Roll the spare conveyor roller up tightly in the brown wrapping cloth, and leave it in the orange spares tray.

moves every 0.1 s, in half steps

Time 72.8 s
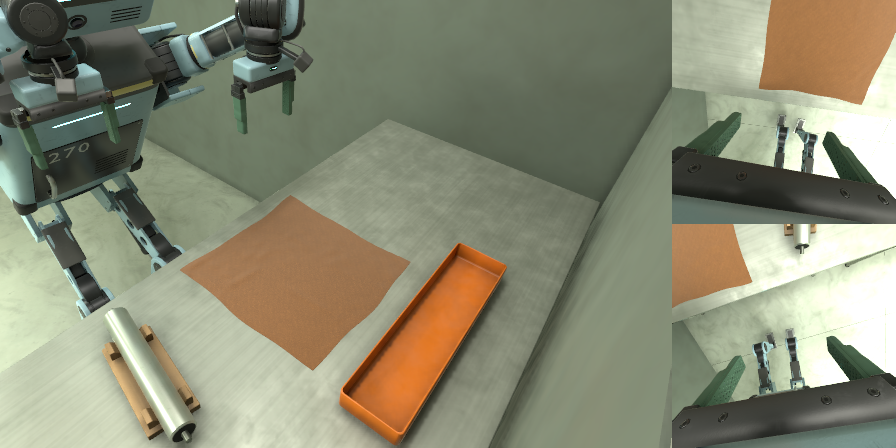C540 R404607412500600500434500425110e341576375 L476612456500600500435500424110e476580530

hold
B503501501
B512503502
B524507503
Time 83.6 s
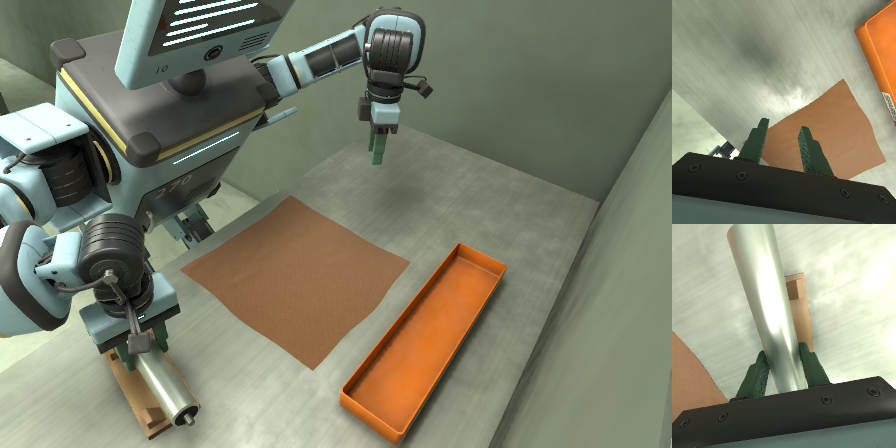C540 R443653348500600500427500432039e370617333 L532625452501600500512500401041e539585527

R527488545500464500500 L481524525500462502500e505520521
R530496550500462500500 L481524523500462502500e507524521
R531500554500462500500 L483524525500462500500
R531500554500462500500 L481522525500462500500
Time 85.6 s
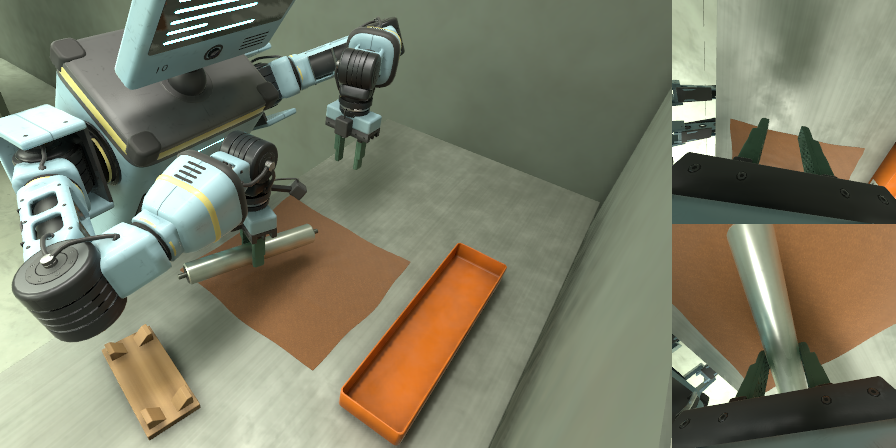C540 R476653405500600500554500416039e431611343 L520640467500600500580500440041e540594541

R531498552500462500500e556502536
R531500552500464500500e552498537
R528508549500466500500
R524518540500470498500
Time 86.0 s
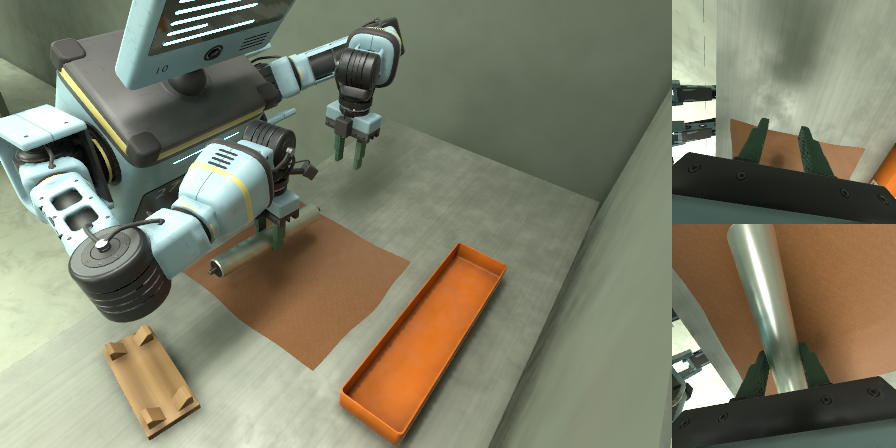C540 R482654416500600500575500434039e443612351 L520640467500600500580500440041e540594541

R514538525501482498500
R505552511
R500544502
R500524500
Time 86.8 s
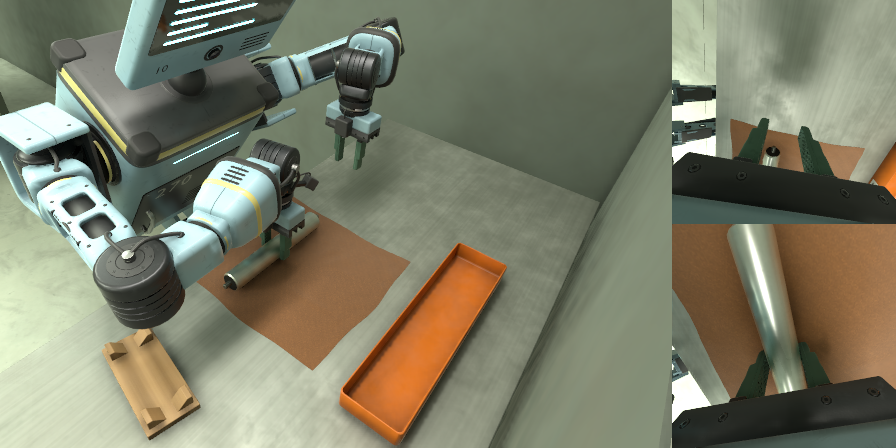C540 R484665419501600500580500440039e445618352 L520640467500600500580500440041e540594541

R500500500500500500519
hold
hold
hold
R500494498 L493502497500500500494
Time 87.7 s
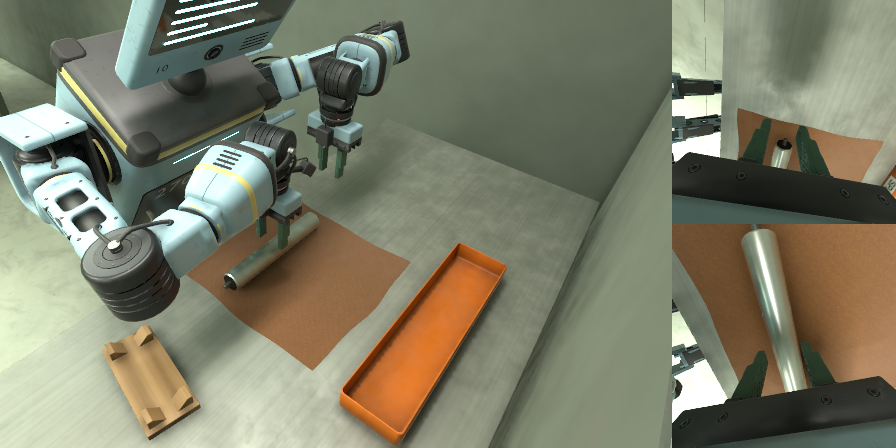C540 R481654418501600500580499440039e443612351 L509644461500600500580500440035e542593530

R433474487 L417532460
R421492486 L419532462500498500500
R414504485e454494470 L417532462e491478399
R417508487 L420534465e482480399
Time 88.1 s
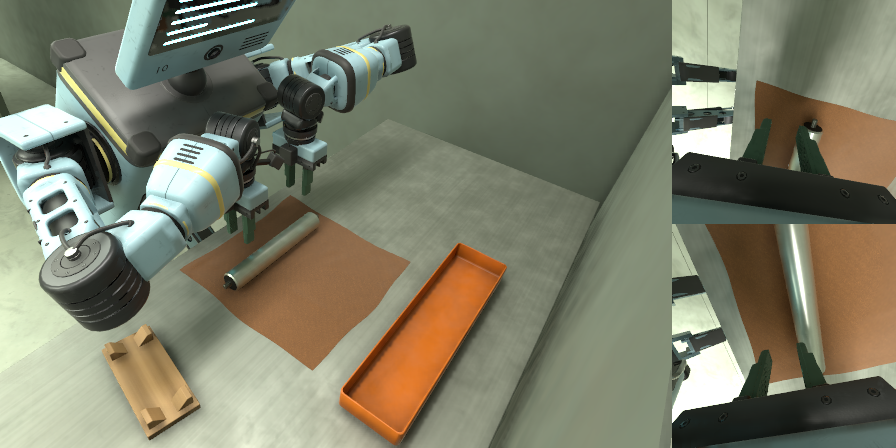C540 R465651414501600500580499440034e434610345 L491651453500600500581500441035e542589509

R434524491 L440540473
R458544496 L465546484
R481558498 L486550493
R494558499 L498546499
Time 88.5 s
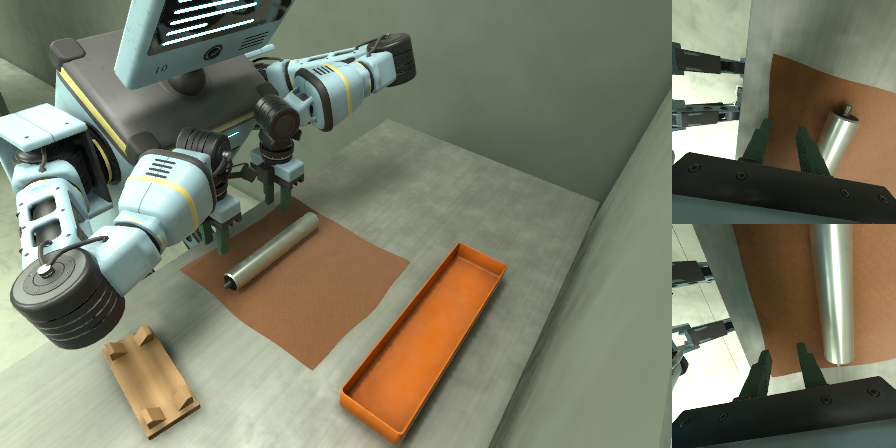C540 R455660413501600500580499440034e429615341 L482661449500600500581500441035e541591496

R498538500 L500528500
hold
hold
hold
R500502500 L502502500
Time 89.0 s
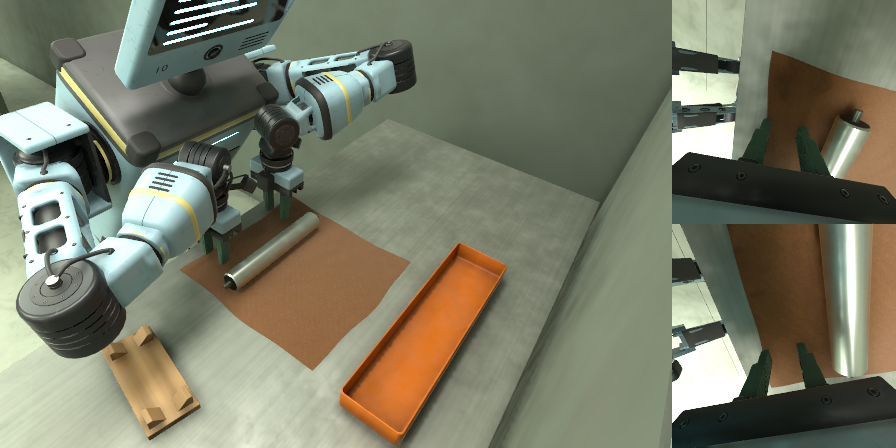C540 R455664413501600500580500440034e429619341 L482664449500600500580500441035e541593495

R497514503 L503514497
R491524506 L505526497
R493520506 L503522497
R499510502 L502510500
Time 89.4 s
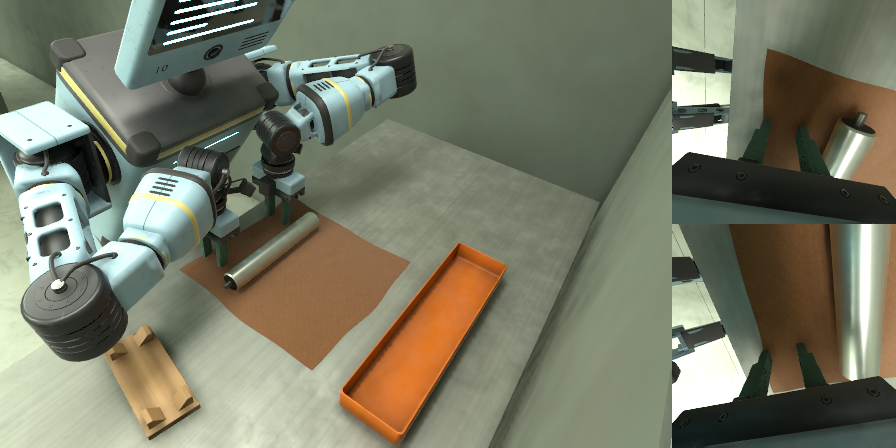C540 R454667414501600500580499440034e429620341 L483668448500600500580500441034e542595494

R500510500
R500508500
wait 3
R500506498499500502500 L502506500500500498500
R500506498499500502494 L502506500500500498494
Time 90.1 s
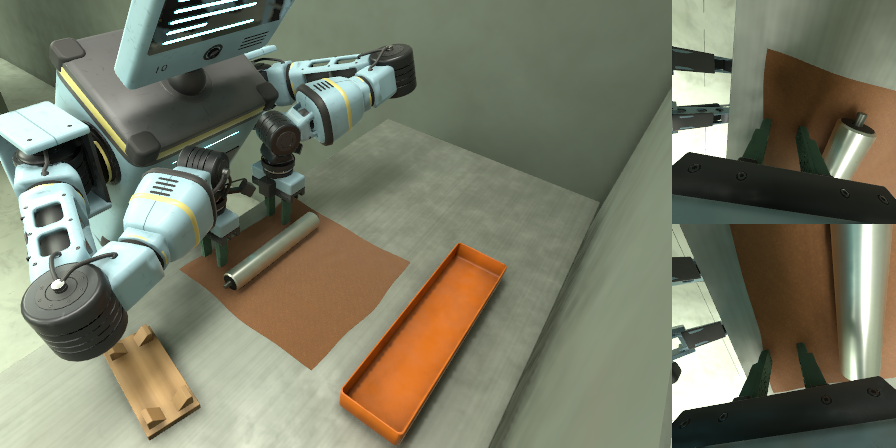C540 R454667414500600500580500440034e429621341 L483668448500600499580499441035e542595494

R501504498500500502500 L504506499
R503506497500500502495 L505504497500500500494
R505506495500500502500 L507506496
R503506495501500504494 L505506497502500500494
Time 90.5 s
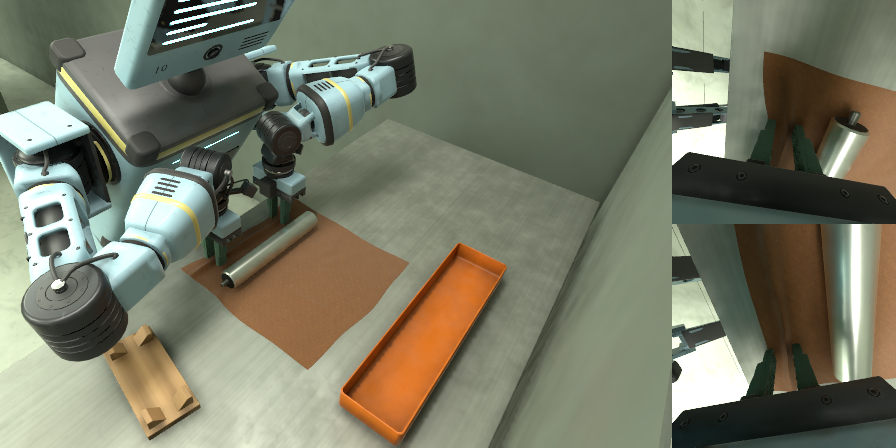C540 R454667413499600500580501440023e429621341 L483668448500600499580500441024e542595494

R505506495 L505506497502500501500
R505506497501500504495 L505506497500502502494
R505506497 L505506497
R503506497500500502496 L505506497502500500497
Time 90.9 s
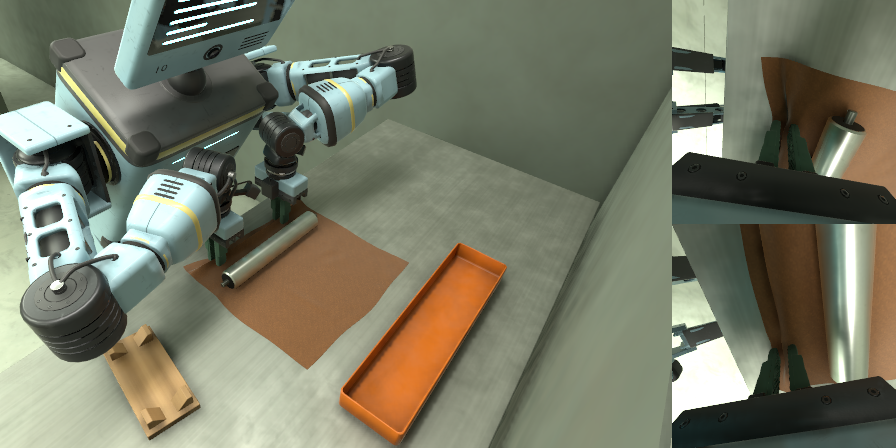C540 R455667413498600501580502440012e429621341 L484668447499600500580500440012e542596495

R505506495 L505506497
R505506495500500502495 L505506497500500500495
R505506495500500500500 L507506496
hold
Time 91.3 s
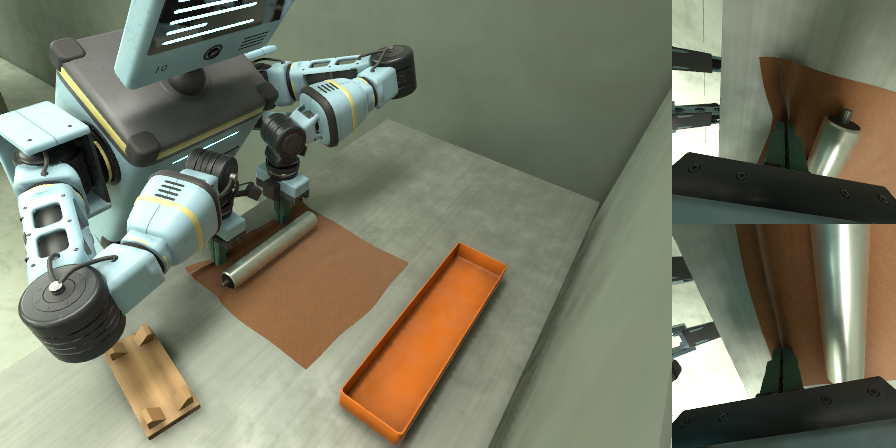C540 R456667412498600501580502440002e428621340 L485668446499600500580500440002e542596495

R503506497
hold
hold
hold
R501490496498500499500 L504490499500500498500
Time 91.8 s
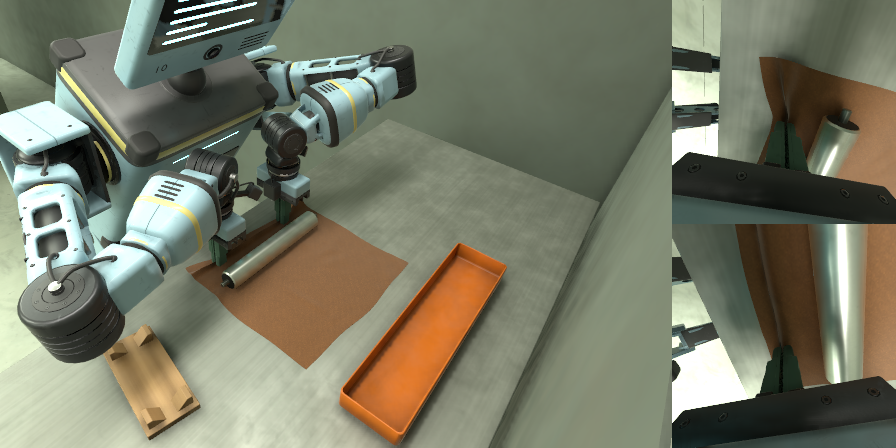C540 R456667412498600501580502440002e428621340 L485668446499600500580500440002e542596495

R503474493497500497500 L506476499
R506462492 L507464496
R508462492500498498500 L509462494
R507476494 L507474496
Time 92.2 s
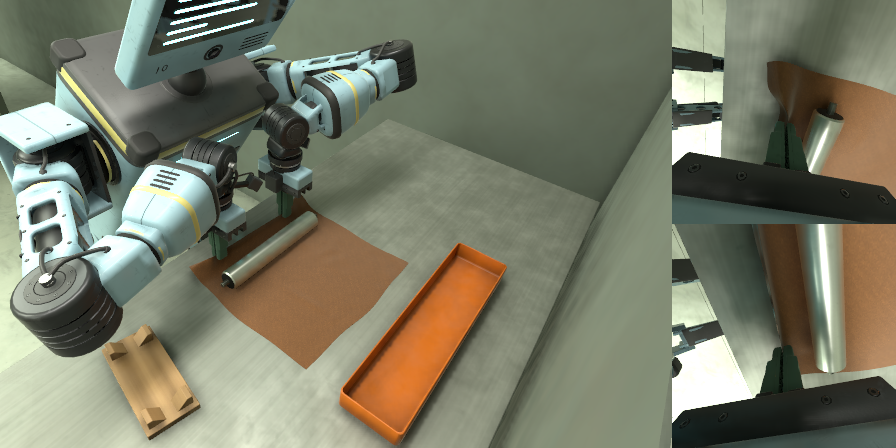C540 R457661411500600500580500441002e428617340 L487661445500600499580500440002e542593497

hold
hold
hold
hold
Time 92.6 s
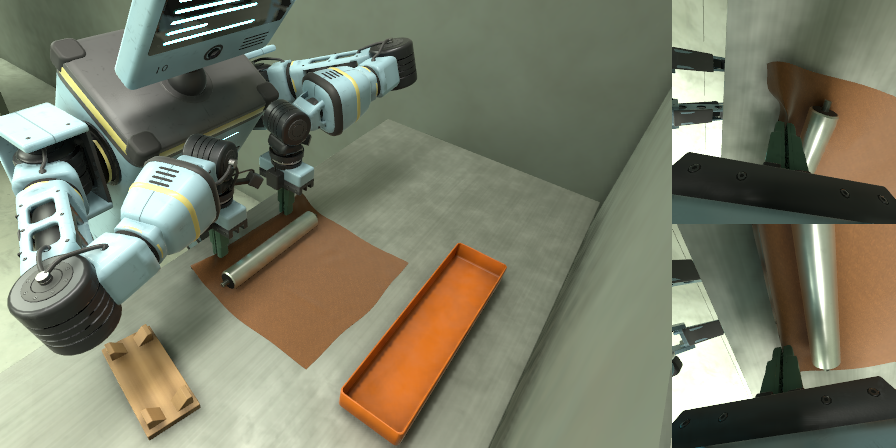C540 R458659410500600500581500441002e427616340 L487660445500600500580500440002e542593498

L500500500
hold
R507494494 L503494497
R525480482 L512480491
R538472470 L523472482
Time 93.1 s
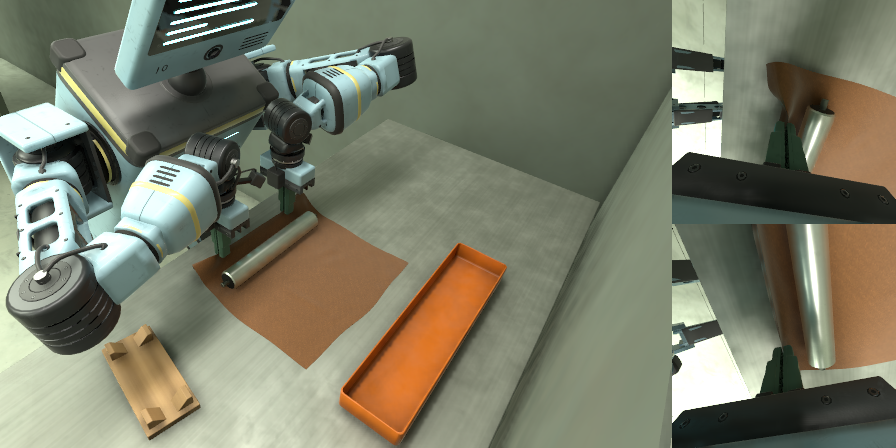C540 R460658409500600500581500441002e427615340 L488658444500600500580500440002e542592498

R542480468 L533480476
R540492470 L537494473e501502504
R536504471 L537504473e500502500
R531510474 L531508476e501508496
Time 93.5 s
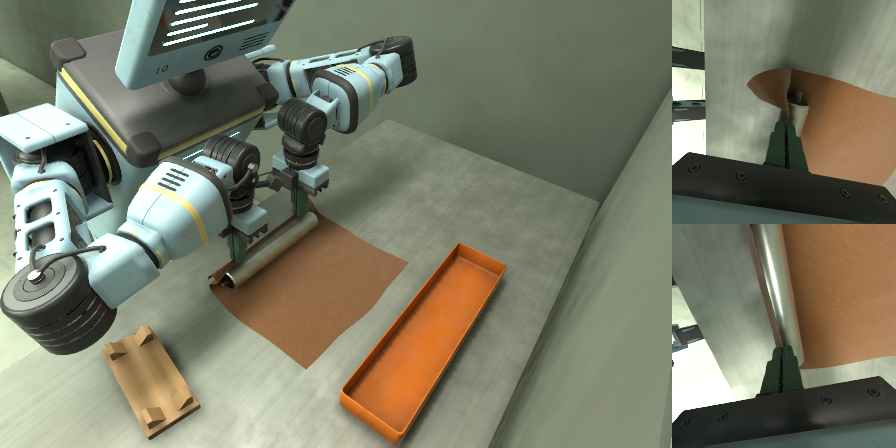C540 R469655402500600500581500441002e426615339 L496656439500600500580500440002e542592499

R526512480 L528512479e503514495
R526512480 L528514479e503512497
R531508476 L531508476
R535504473 L533502474
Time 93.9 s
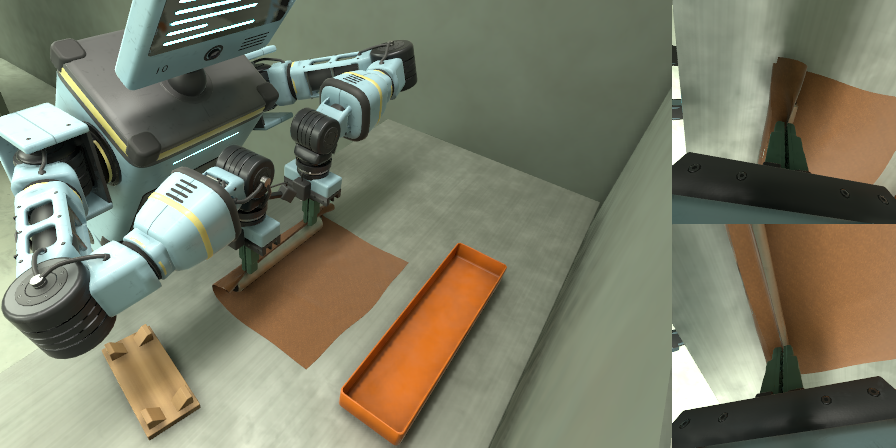C540 R475657398500600500581500441002e426617339 L502658434500600500580500440002e543595499

R533504476 L533504476
R528502479500500500511 L530504479500500498511
R521500485 L521502485
R516500488 L514500489500500500500
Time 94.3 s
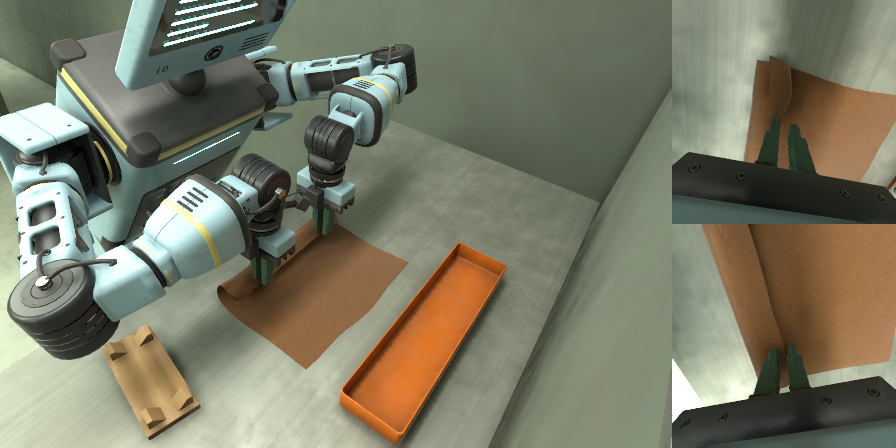C540 R481658393500600500581500441013e427618340 L508658430501600500580499440013e543596498

R514500490 L512500489
R514500490 L514500489
R516498488e500490500 L516496488
R510492491e500488500 L512490491
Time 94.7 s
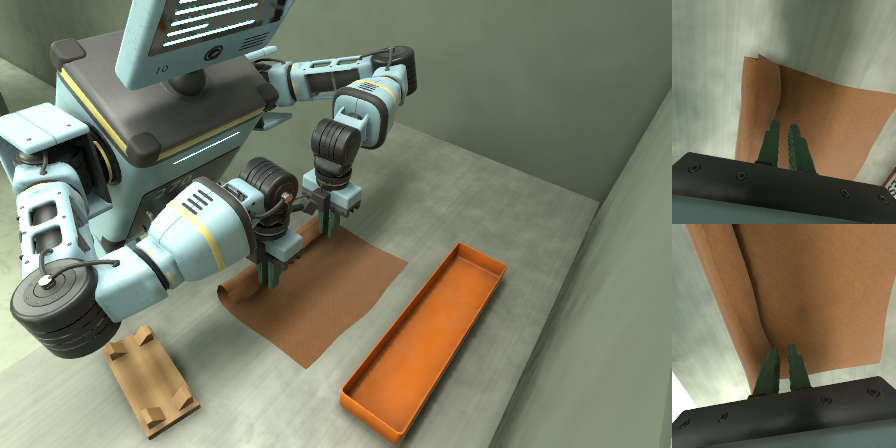C540 R484658391500600500581500441013e428617340 L511658427500600500580500440013e543597497

R502482500 L501482498
R495480505 L495482503
L495488503
hold
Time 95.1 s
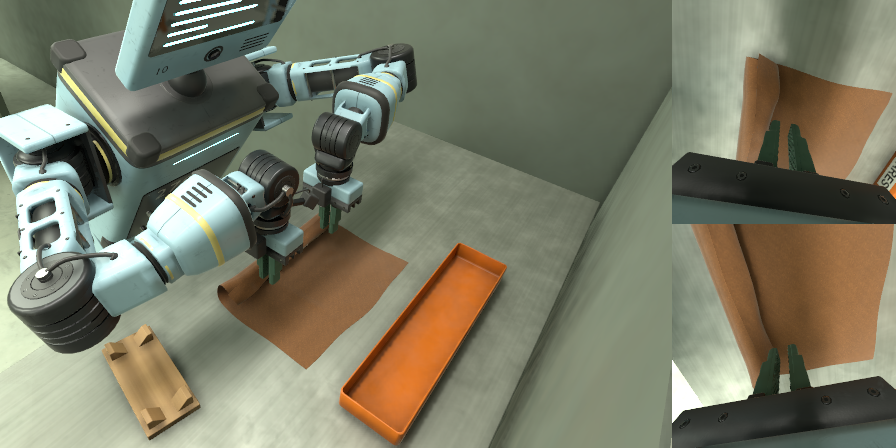C540 R484654391500600500581500441013e428615340 L511655427500600500580500440013e542595497

hold
R480500513 L483500514e499492506
R461498528 L462500530e498486511
R453498536 L453498538
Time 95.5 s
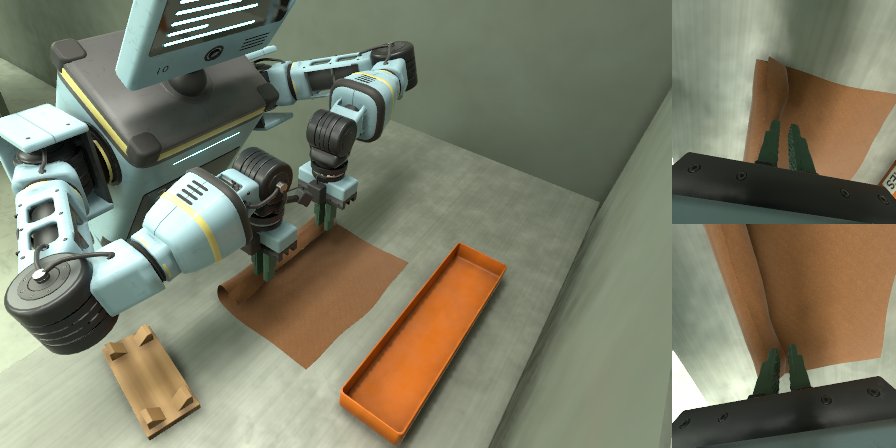C540 R480654394500600500581500441013e427615340 L507655430500600500580500440013e542594498

R456500533 L457500535
R471506523 L471508523
R486514511 L486516510
R500518500 L500518500
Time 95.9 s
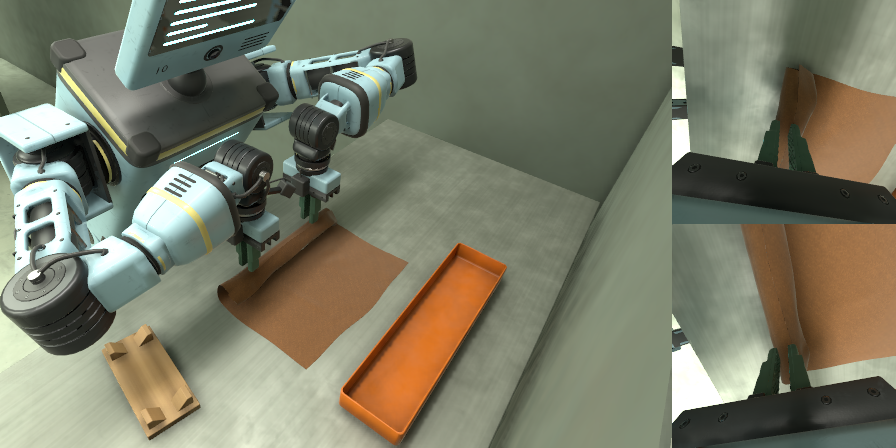C540 R473656399500600500581500441013e426616339 L500656435500600500580500440013e542594499

R508516492 L510514491
R512510489 L512508491
R512502491 L512502491
R517502486 L518500488
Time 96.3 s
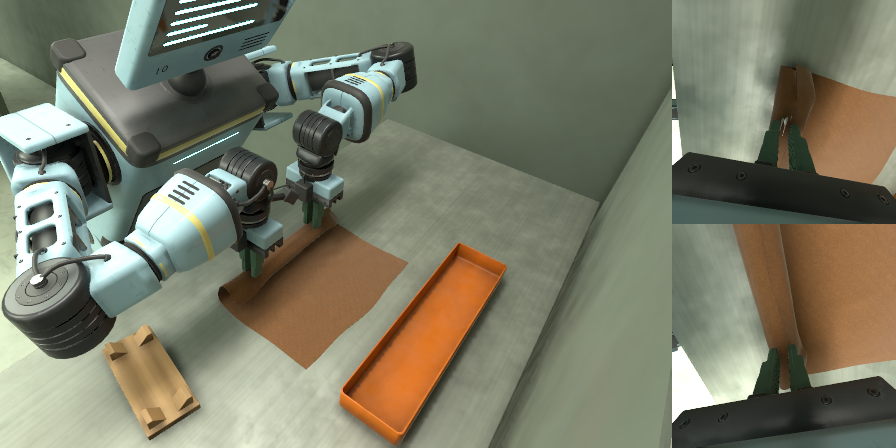C540 R475657397500600500581500441013e426617339 L502658434500600500580500440013e543595499

R525502482 L525502482
R528504479 L528502479
R528502479 L526502480
R519492485 L517492486
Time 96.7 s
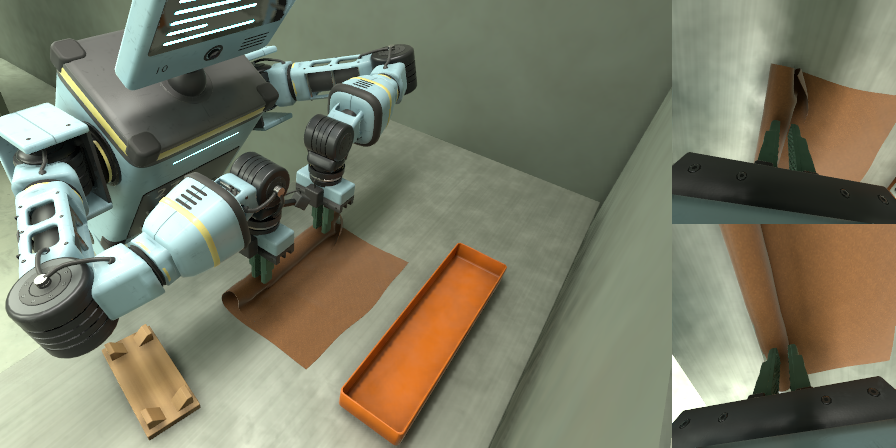C540 R481657393500600500581500441013e427617340 L508658430500600500580500440013e543597498

R509482494 L507480494e496486501
R502482500 L501482498e496486501
Le498492500
L500500500
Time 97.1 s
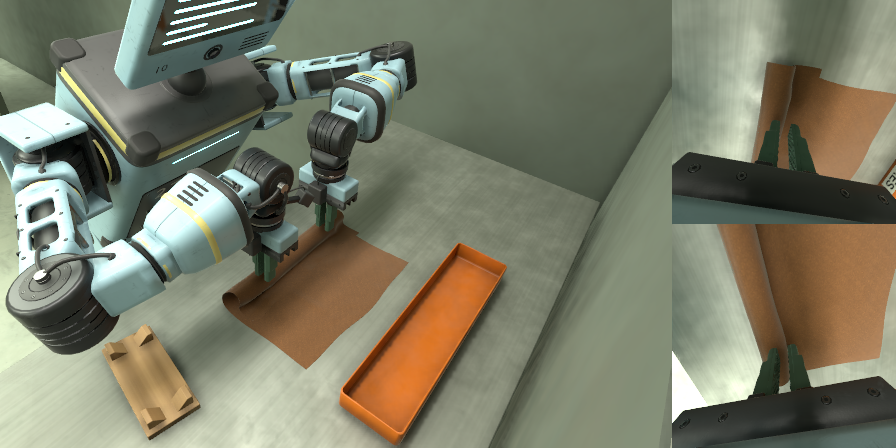C540 R482654393500600500581500441013e427616340 L509655429500600500580500440013e542594498

hold
hold
hold
R493498506 L493498506
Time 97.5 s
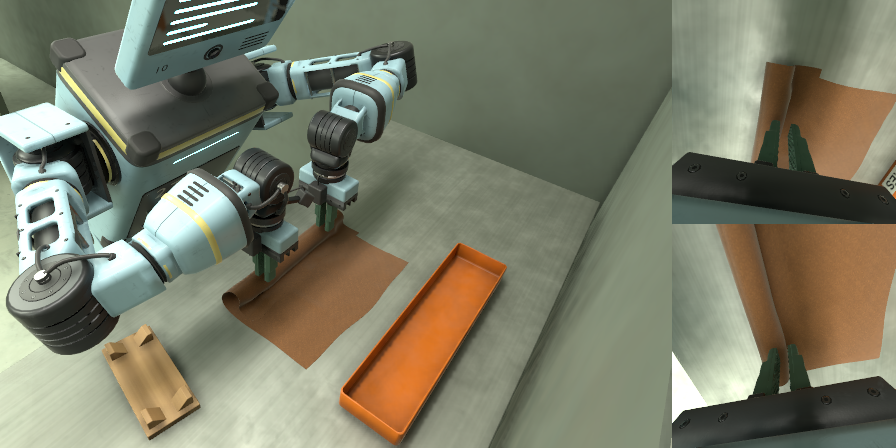C540 R482655393500600500581500441013e427616340 L509655429500600500580500440013e542594498

R490498509 L490498509
R497504503 L495506503
R503514497 L503514497
R498518500 L500518500
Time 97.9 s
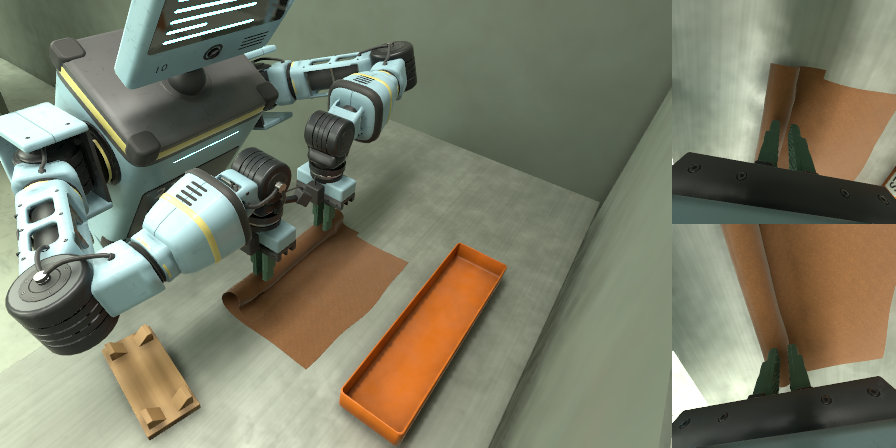C540 R481656393500600500581500441013e427616340 L508656430500600500580500440013e543595498

R489514507 L491514506
R488508509 L488508509
R488504509 L488502509
R484504512 L482504512
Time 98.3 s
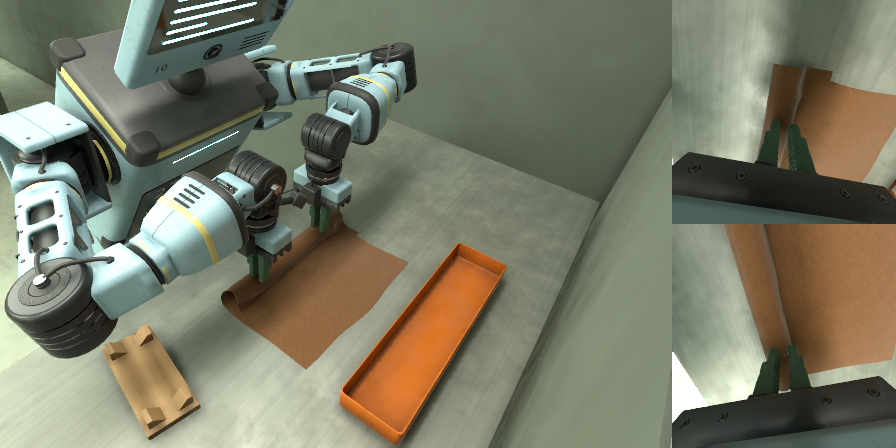C540 R479657395500600500581500441013e427617340 L506658431500600500580500440013e543595498

R477504518 L477504518
R474504520 L474504520
R474502519e498492500 L474500520
R482490512 L483490514
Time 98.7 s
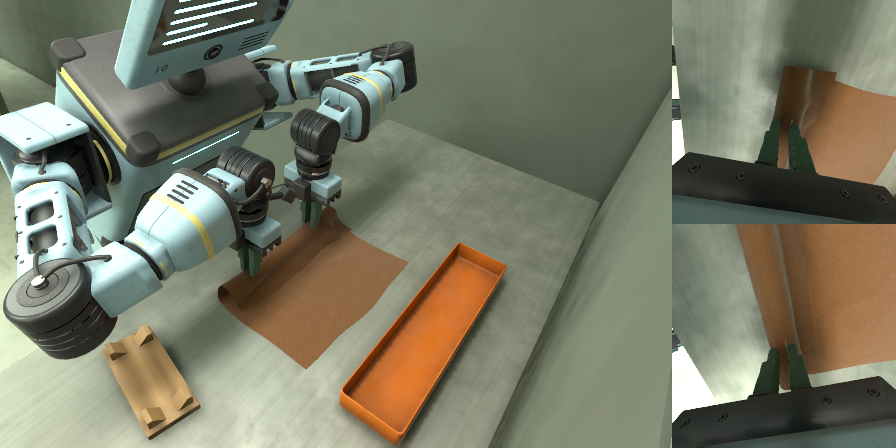C540 R474657399500600500581500441013e426617339 L500658435500600500580500440013e543595499

R491480506 L491482506
R499484502 L499484502
R500494500
hold
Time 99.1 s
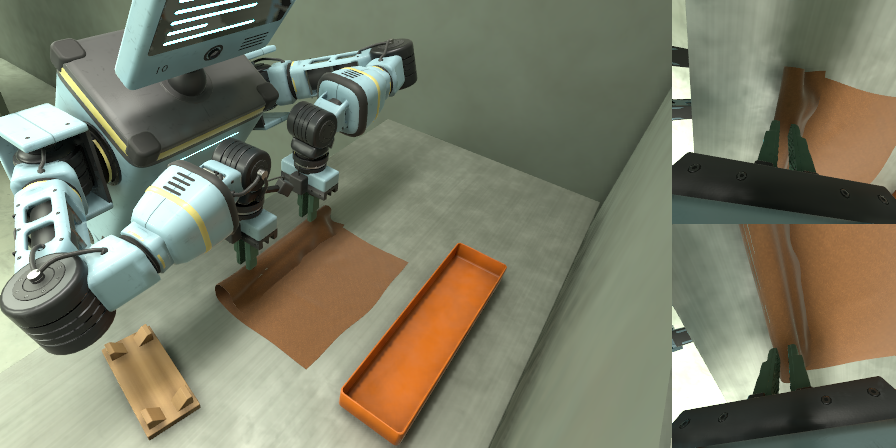C540 R472655400500600500581500441013e426615339 L499655436500600500580500440013e542594499

hold
hold
hold
R521504485 L519504483e500498498
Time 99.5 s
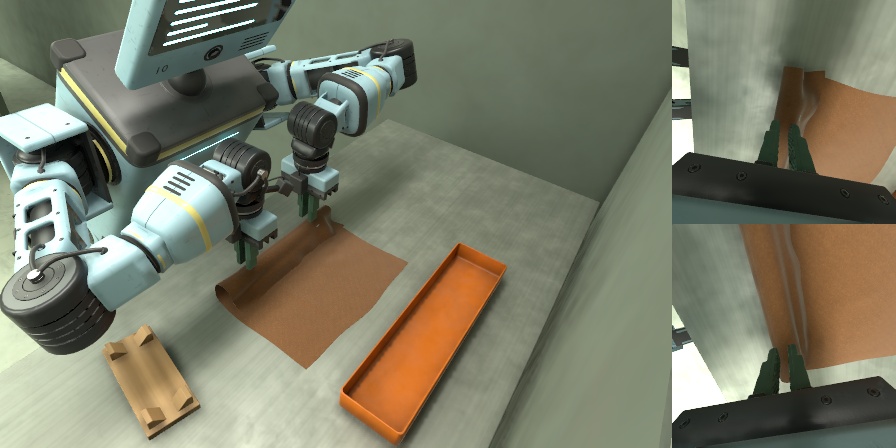C540 R473655400500600500581500441013e426615339 L499655436500600500580500440013e542594499

R536510471 L536510471
R526516480 L528514479
R505516497 L505516497
R484508512 L484508512
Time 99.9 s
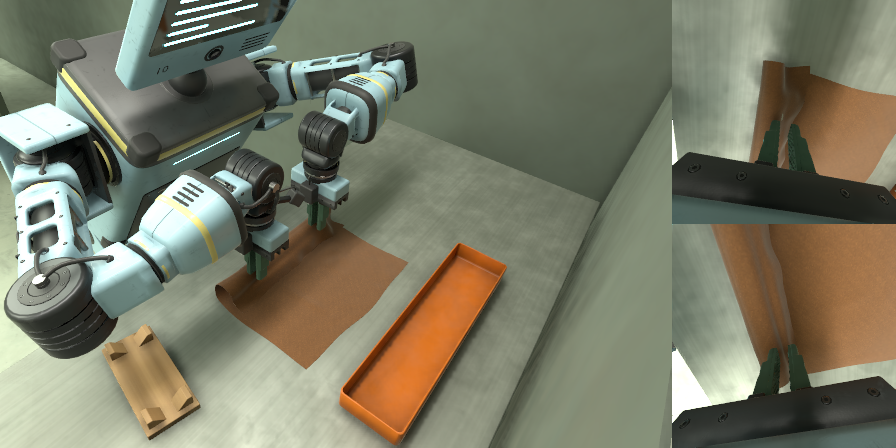C540 R478657396500600500581500441013e426617339 L504658432500600500580500440013e543595498

R470502521 L470504521
R465502525 L465504527
R465504525 L465504527
R467504524 L466504529
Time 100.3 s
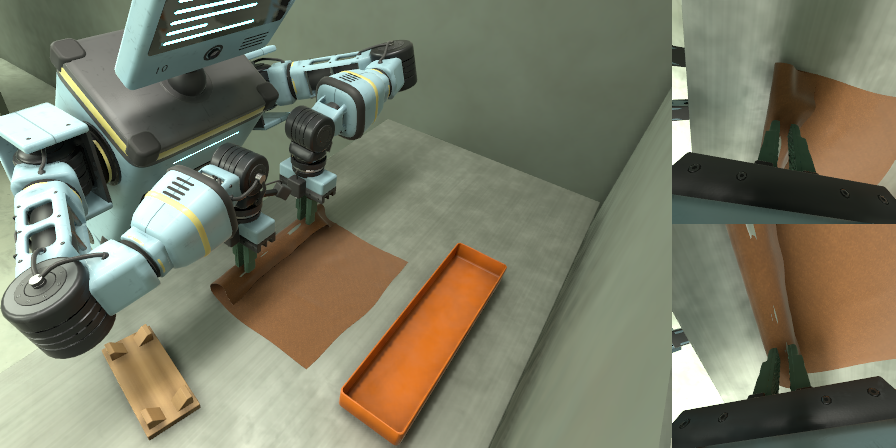C540 R471657401500600500581500441013e426617339 L498658437500600500580499440013e542594499

R465502527 L466504529
R465502527 L467502526e496488499
R469502524 L471504523
R490504509 L490504509
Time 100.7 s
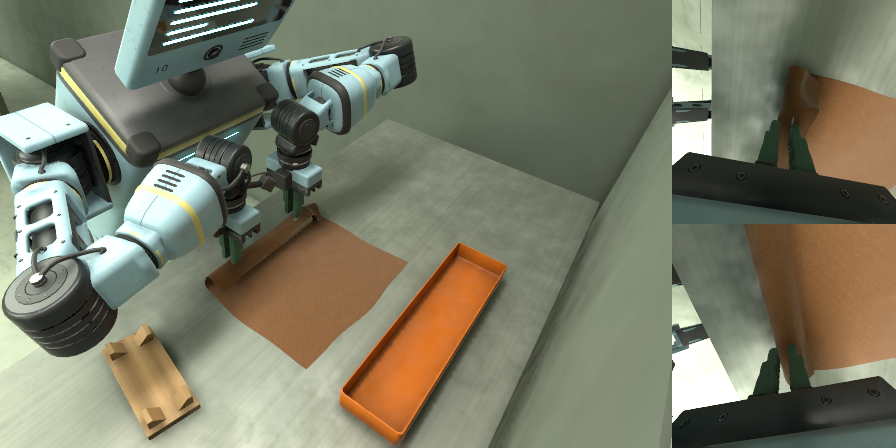C540 R464657406500600500581500441013e426616339 L491658442501600499580499440013e542592499

R514504490 L512504491
R531504476 L533504476
R540504468 L540504470
R543502465e495498497 L542502468
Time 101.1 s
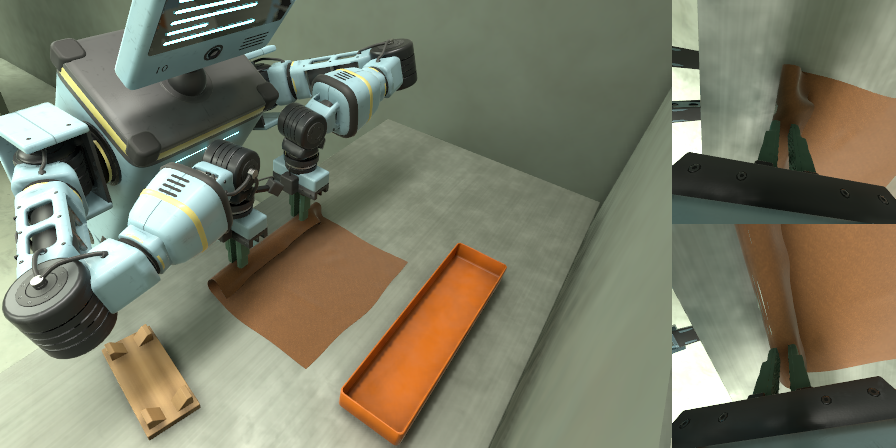C540 R469658402500600500581500441013e426617339 L496658438500600500580500440013e542594499

R544502467 L544502467
R544504467 L544504467
R538502470 L540500470e499500494
R524490480 L526492481
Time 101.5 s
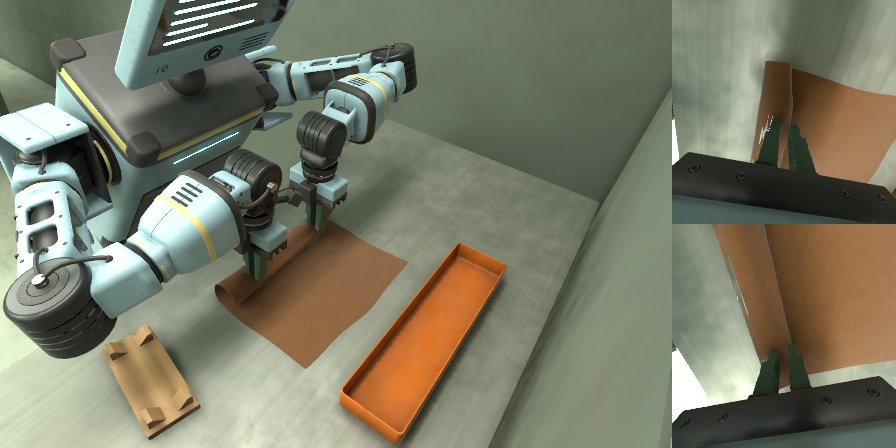C540 R478658395500600500581501441013e426617339 L505658432500600501580500440013e543595498

R511480493 L510480491
R502482500 L500484498
hold
L500500500
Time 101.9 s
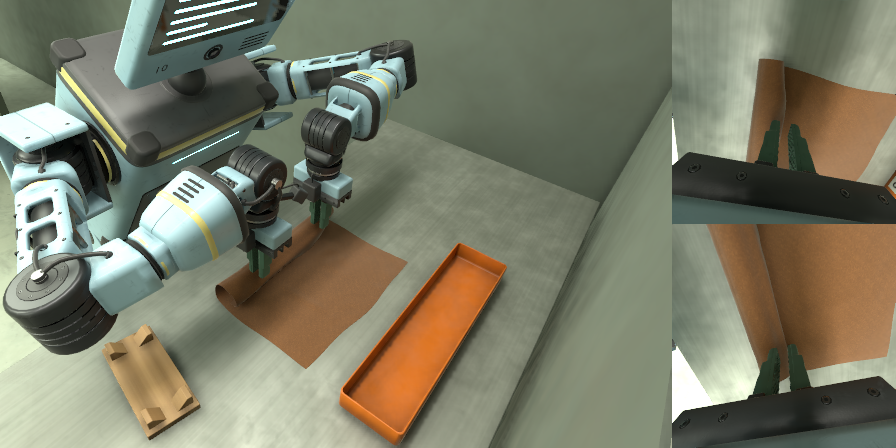C540 R479655395500600500581500441013e427616340 L506655431500600500580500440013e542594498

hold
hold
hold
R471498523 L471498523
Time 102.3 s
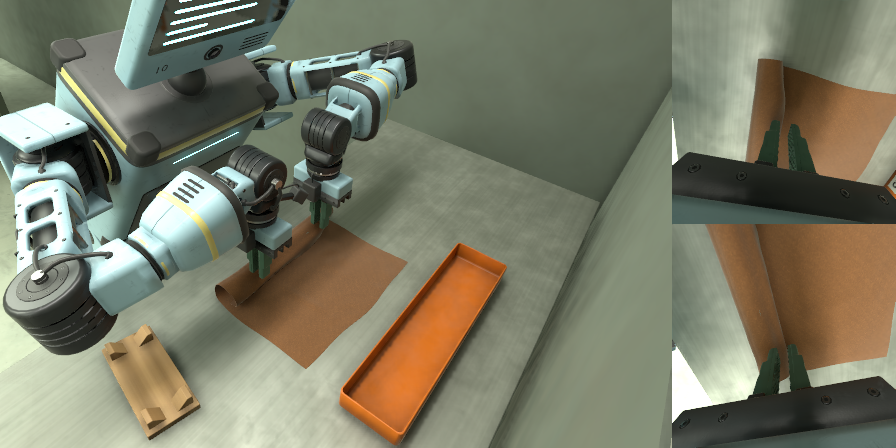C540 R479655395500600500581500441013e427616340 L506655431500600500580500440013e542594498

R444498542 L446498541
R453504536 L453504536
R479512515 L477512518
R500518500 L500518500
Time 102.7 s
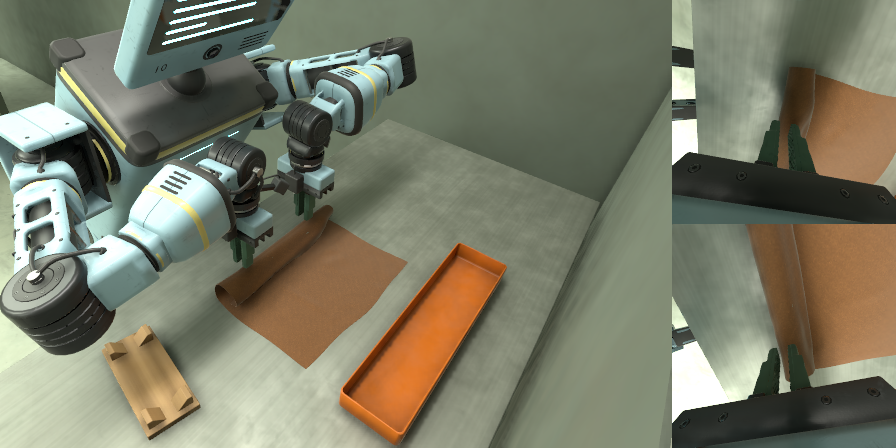C540 R470656401500600500581500441013e426616339 L497656437501600500580499440013e542593499

R514516490 L514516490
R528510479 L528508479
R540504470 L540502470e501506498
R547502464e505496503 L547502464e498502492
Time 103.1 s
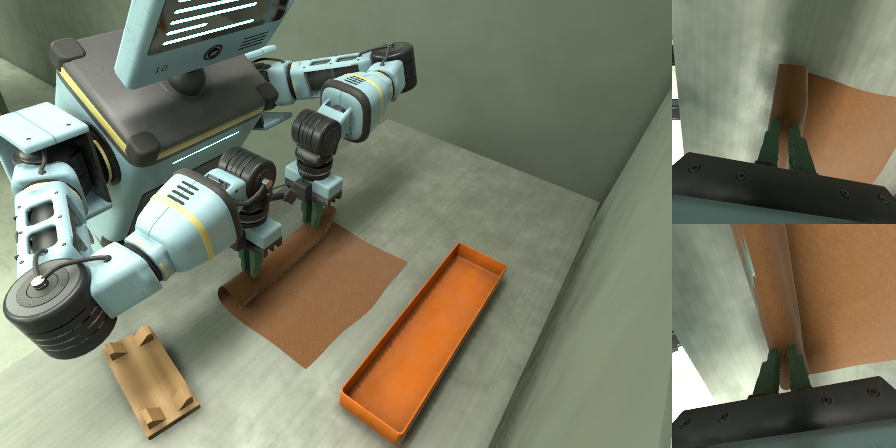C540 R476657397500600500581500441013e426618339 L503658433500600500580500440013e543595499

R547502464 L549502462
R543504465 L543504465
R536502471 L537502473
R523490484 L523490484
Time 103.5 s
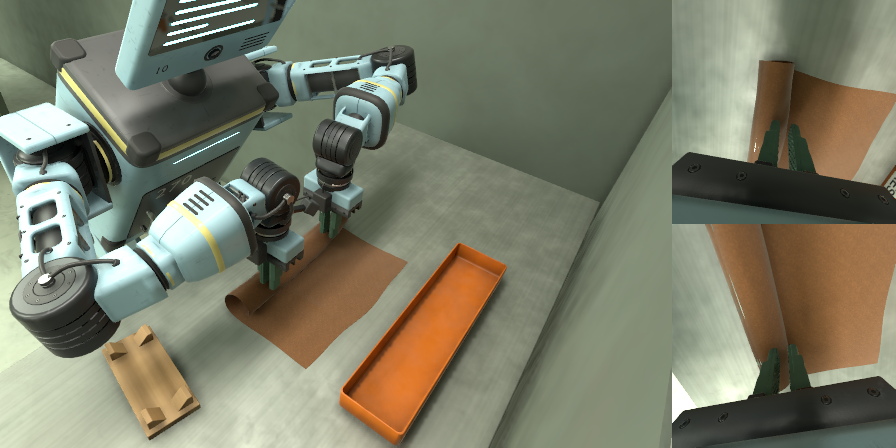C540 R485658390500600500581501441013e428617340 L512658426500600501580500440013e543597496

R504478499 L503478497
R472480521 L472480521
R448492539 L449492539
R456504533 L456504533
